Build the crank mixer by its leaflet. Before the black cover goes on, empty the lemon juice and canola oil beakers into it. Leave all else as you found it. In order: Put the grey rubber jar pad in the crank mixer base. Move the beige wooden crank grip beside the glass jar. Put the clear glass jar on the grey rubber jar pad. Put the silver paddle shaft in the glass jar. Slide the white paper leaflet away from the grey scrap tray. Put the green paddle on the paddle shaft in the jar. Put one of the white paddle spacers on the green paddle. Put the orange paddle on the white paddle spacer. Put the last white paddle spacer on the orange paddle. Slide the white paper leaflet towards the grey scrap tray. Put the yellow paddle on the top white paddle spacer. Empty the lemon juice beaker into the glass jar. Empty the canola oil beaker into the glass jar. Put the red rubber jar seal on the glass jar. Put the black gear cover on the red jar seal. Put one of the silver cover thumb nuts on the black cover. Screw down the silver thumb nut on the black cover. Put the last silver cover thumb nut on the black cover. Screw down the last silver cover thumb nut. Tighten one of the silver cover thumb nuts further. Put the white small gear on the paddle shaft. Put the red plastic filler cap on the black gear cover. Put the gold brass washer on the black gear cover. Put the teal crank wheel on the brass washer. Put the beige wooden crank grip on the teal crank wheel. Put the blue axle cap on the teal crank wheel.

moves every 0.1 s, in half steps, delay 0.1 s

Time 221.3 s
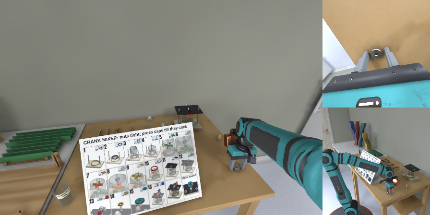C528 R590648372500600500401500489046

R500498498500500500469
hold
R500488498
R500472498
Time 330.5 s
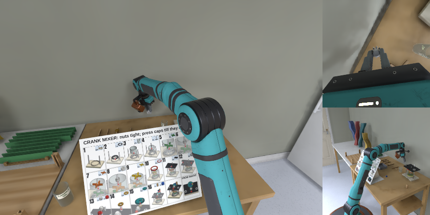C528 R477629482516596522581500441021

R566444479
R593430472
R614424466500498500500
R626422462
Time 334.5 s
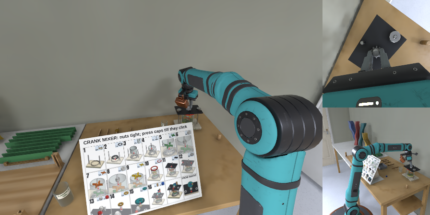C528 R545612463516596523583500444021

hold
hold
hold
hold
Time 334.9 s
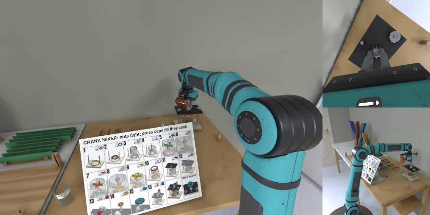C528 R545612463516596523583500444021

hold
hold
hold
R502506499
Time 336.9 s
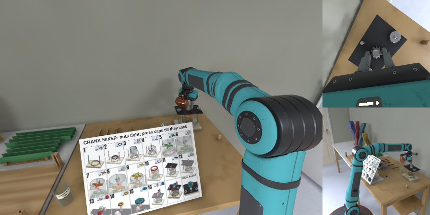C528 R545612463515596523583500444034

hold
hold
hold
R501474497
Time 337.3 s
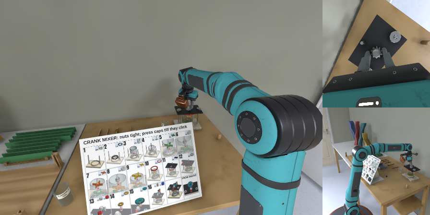C528 R545612463515596523583500444034

R498452497
R485438489
R464438479498500501500
R432450461497498502500
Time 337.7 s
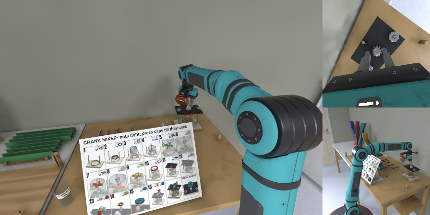C528 R544607463515596523583500444034

R402464446493498505504
R380482434493496505500
R367496428492496506500
R363508426492496506500
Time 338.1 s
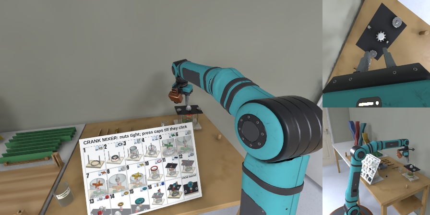C528 R529601455513597521583500445038

R362516426492496506500
R362522425492496505500
R364526426492496505500
R364530425492496505500
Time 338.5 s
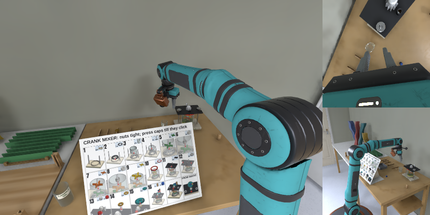C528 R511603446511598517584500446038

R365534425490496506500
R364536427491496508500
R365538426491496508500
R366540427493498507500
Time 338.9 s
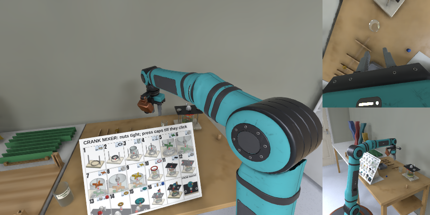C528 R490608435509599513585499448038

R367544427491498505500
R366546429491496505500
R366548429491496505500
R369550429492496507500
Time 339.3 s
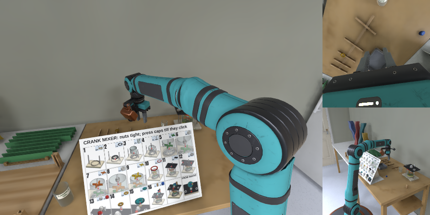C528 R469615424506599509586499449038

R370552428492496507500
R371556429492496507500
R372560430492496507500
R375564433492498507500
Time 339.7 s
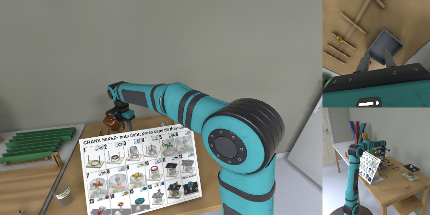C528 R447624412503600505587500451038

R382568436492498507500
R402566447493498504500
R428560460
R457542476
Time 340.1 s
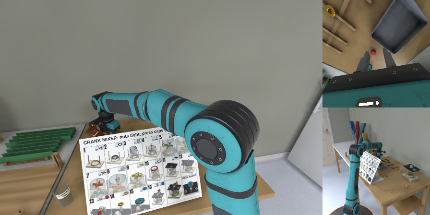C528 R431633404501600502588500452038

hold
R494508494499500503500
hold
R502498499
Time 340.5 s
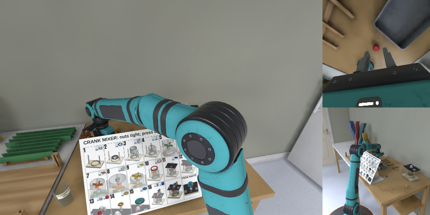C528 R425639401501600500588500452038

hold
hold
hold
hold
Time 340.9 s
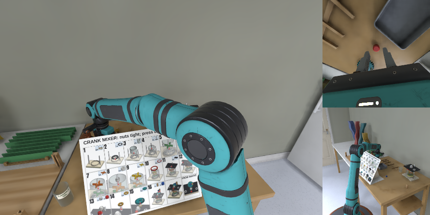C528 R425639401500600500588500452038

hold
hold
hold
hold
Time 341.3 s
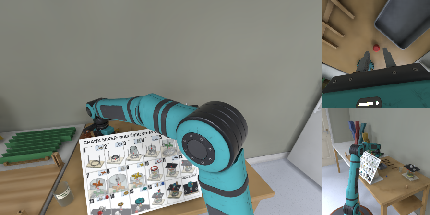C528 R425639401500600500588500452038

hold
hold
hold
hold
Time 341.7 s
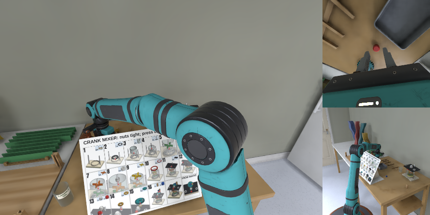C528 R425639401500600500588500452038

hold
hold
hold
hold
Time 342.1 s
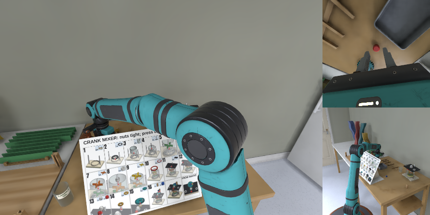C528 R425639401500600500588500452038

R501500497
R501514497
R501532497
R501546497
